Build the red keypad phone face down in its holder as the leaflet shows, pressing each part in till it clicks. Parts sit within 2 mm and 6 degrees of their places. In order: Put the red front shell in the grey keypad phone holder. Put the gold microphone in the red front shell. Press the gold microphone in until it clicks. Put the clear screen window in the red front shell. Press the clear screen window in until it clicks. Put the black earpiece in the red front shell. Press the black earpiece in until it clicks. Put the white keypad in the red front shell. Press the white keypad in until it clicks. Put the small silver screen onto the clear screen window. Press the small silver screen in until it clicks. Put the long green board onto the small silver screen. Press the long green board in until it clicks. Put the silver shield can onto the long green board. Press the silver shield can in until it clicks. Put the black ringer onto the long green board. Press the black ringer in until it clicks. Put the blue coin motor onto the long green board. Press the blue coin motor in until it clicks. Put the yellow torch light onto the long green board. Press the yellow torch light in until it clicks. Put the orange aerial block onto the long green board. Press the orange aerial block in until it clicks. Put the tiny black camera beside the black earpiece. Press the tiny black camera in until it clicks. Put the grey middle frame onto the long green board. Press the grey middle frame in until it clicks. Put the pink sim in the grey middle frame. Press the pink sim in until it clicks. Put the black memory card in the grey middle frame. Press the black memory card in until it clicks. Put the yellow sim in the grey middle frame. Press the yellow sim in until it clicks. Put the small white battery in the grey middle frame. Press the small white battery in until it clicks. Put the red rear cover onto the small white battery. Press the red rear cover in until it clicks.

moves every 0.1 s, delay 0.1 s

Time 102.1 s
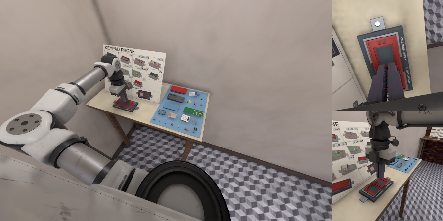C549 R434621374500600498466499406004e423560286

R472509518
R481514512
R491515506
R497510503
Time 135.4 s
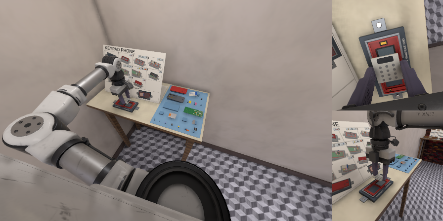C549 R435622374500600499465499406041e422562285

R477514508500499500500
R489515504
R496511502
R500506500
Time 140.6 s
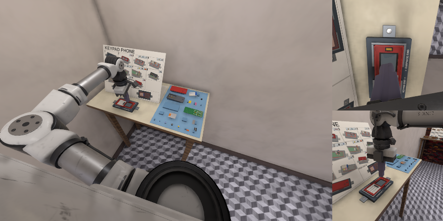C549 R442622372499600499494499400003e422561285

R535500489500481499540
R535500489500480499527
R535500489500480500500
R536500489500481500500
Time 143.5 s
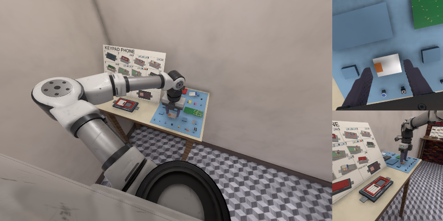C549 R508628351499600500594501465052e436549302

R500507500
hold
hold
R500500500500500500490
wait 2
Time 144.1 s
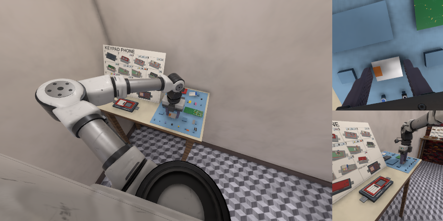C549 R508631351499600500594501465052e435551303

hold
hold
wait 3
R500495500
R499489500
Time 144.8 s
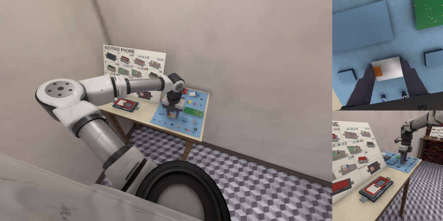C549 R508631351499600500594501465044e435551303

R493481502
R485478504
R472481509
R459488513
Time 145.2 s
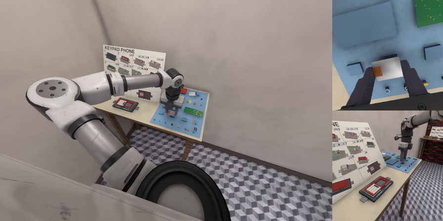C549 R506624352499600500594501465044e434548300

R450495516
R447499516
R446500516
R446500517
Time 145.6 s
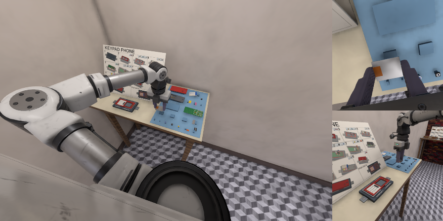C549 R487621358500600500594500465044e428548291

R446500517
R446500517
R446500516
R447501516
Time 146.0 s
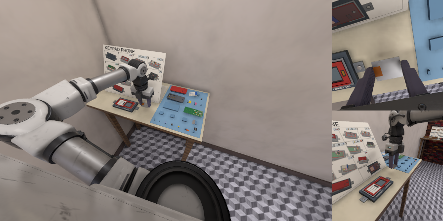C549 R466621364500600499594500465044e424551285

R450501516500499500500
R454502515
R465508511
R476514507
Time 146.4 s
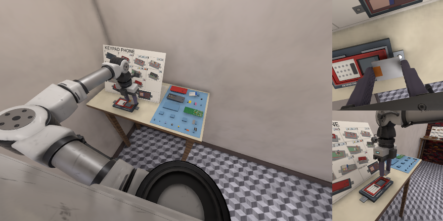C549 R445622371501600499594499466044e423555284

R488515504
R496511502
R500506500
R500503500
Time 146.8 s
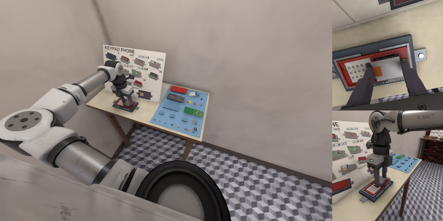C549 R439627373501600499594499466044e423558285

hold
hold
hold
R500501500
R500502499
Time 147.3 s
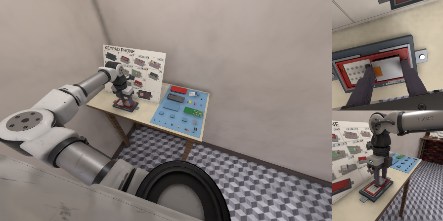C549 R439628373500600499594500466044e422558285

R500503499
R500504500501500500500
hold
R501502500
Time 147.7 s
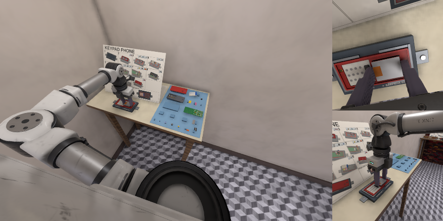C549 R439629373500600500594500466044e422559285

R501501500
R500501500
hold
hold
hold
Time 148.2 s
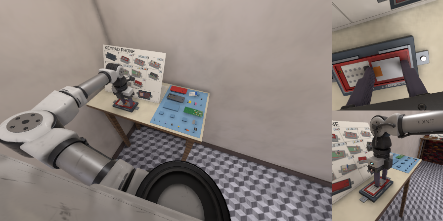C549 R439629373500600500594500466044e422559284

R500500500500500500504
hold
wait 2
R500498500
R500495500
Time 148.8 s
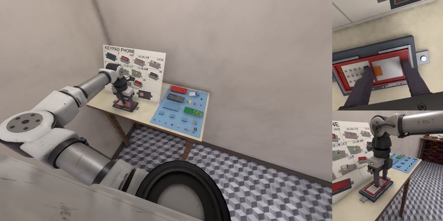C549 R439629373500600500594500466048e422559284

R500495500
R500497500499500500500
hold
R500500500499500500460
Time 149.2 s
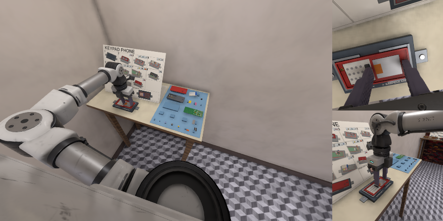C549 R439628373500600499594500466048e422559284

R500500500500500500460
R500500500500500500460
hold
R500500500500500500462
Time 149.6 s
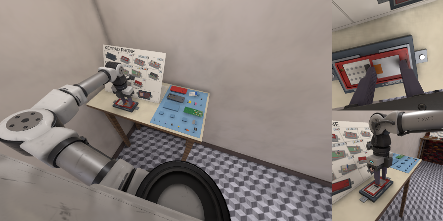C549 R439628373500600499594499466031e422558285

hold
hold
hold
hold
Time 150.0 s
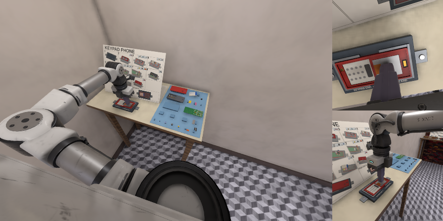C549 R439628373500600499594499466000e422558285

hold
R500501500
R500503500
R500505500
R500506500
R500505500
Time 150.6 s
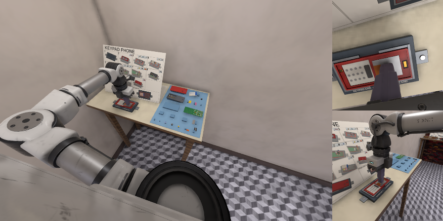C549 R439629373500600499594499466000e422559285

R500504500
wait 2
R500498500
R501492500
R506483499500503500500
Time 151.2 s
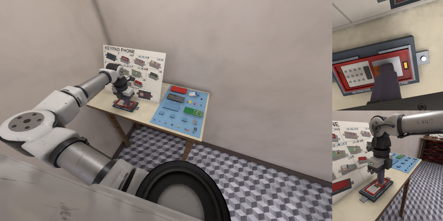C549 R439630373500600499594500466000e422559285

R513478498500506500500
R523482496500510500500
R532490496500514500540
R540496494500518500540
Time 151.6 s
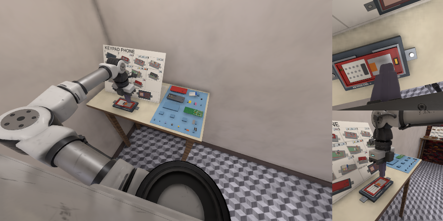C549 R444622372500600499591500459000e423555285

R543499494500519500540
R544500494500519500540
R544500494499519500540
R543500494499520500500
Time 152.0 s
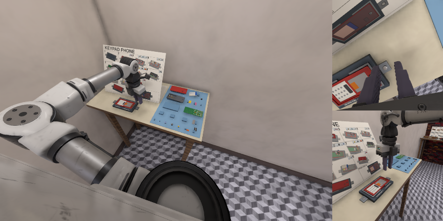C549 R460621370500600500578500437031e425554287

R544500494500520500500
R543500494500519500500
R544500494500519500500
R543500494500519500500
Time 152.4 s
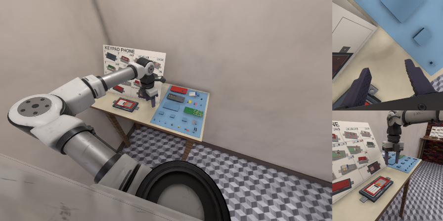C549 R478621367499600499558500418056e428554293

R543500494500520500500
R543500494499520500500
R544500494499520499500
R544500495500519499500e516507523
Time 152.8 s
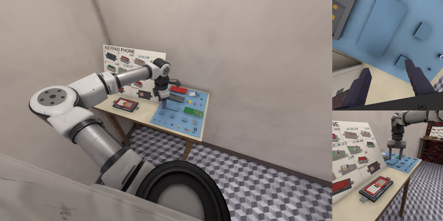C549 R495621365499600499533500406056e433554301

R543500494500519500500e517507523
R543500494500519500500e520503523
R543500494500519500500
R543500494500519499500
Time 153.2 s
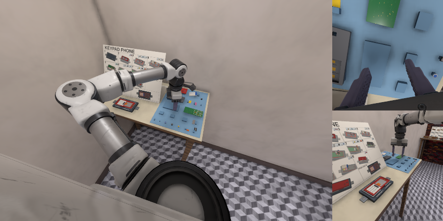C549 R513621362499600499506499400056e440555310

R543500494500520500500
R541500495500519500500
R538501495500517500500
R531504496500513499500
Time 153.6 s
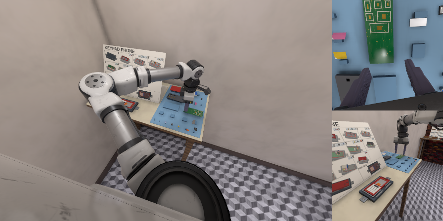C549 R530621360498600499479499402056e450556320

R524507497500510499500
R514509498500506500500
R506509499500503500500
R501506500
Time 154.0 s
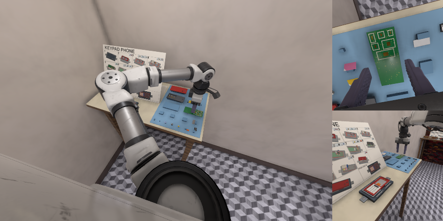C549 R540623359499600499465499406056e457557325

hold
hold
hold
R500504500
R500508500
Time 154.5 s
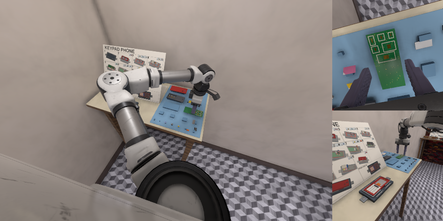C549 R540625359499600499464499407056e457558325

R500512500
R500513500
R500511500
R500507500
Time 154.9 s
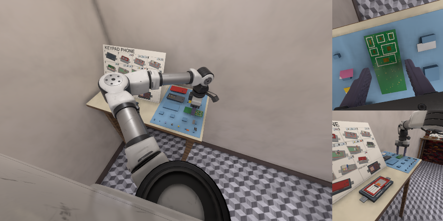C549 R540629359499600499464499407056e457560326

hold
hold
R500501500500500500489
hold
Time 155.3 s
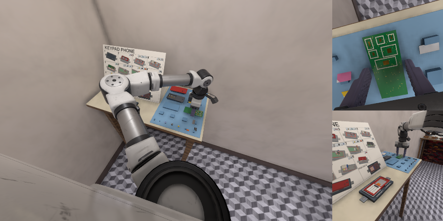C549 R540631359499600499464499407056e457561326

hold
hold
hold
hold
R500494500
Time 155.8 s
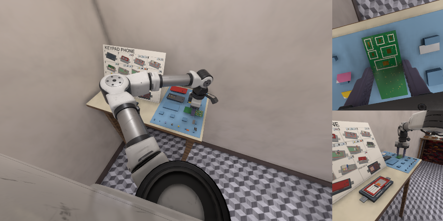C549 R540631359499600499464499407048e457561326

R499488500
R493480501
R485477502
R470481504
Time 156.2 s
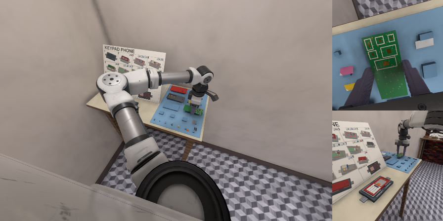C549 R539625359499600500464499407048e457559325

R456488506
R447495508
R445498509
R444500509
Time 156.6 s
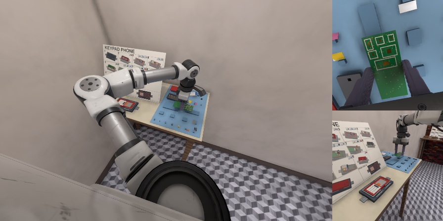C549 R521621362499600499464499407048e446557316

R444500508
R444500508499499501500
R444500508
R443500509
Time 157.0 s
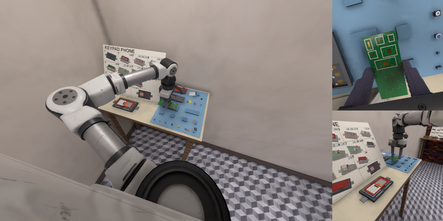C549 R499621365499600499465498406048e434558305

R443500509
R444500509
R445500508
R444500508
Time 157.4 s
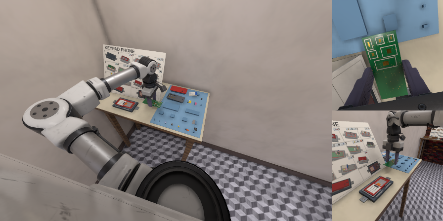C549 R476621368499600498465498406048e427559295

R444500508
R444500508500499500500
R445500509
R447501508
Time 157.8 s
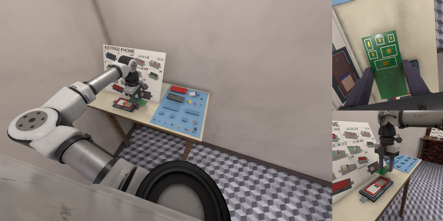C549 R453621372500600498465498406048e423561288

R452503507
R462508505
R474513504
R487515503
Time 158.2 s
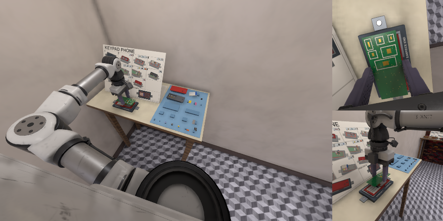C549 R436623374500600498465498406048e422563286

R496512501
R500506500
R500502500
hold
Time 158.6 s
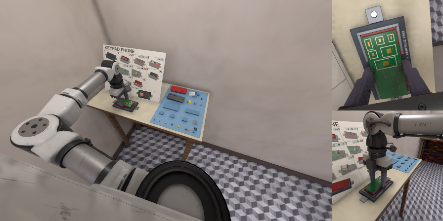C549 R433627375500600498466498406048e422565286

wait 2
R500501500
R500503500500500501500
R500504500
R501503500
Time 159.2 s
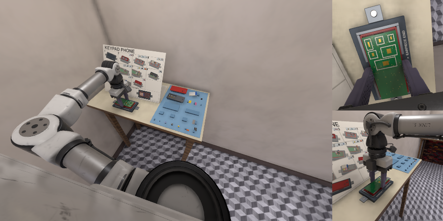C549 R433628375499600498466498406048e422566286

hold
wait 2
R500500500500500500507
hold
hold
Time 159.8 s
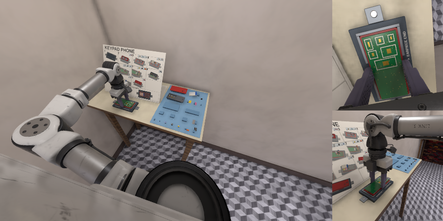C549 R434629375499600498466498406048e422566286

hold
R500498500
R500496500
R498495500
R497497501
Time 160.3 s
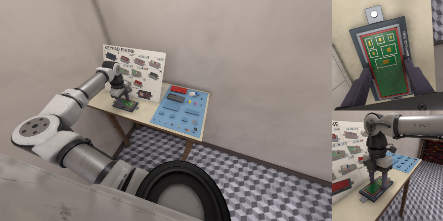C549 R434628375499600498466498406055e422565286

R496499502
R496500502
R496501501501500499500
hold
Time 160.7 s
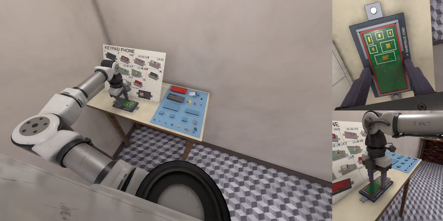C549 R432627375499600498466498406055e422565287

hold
hold
R500500500500500500460
R500500500500500500460
R500500500500500500460
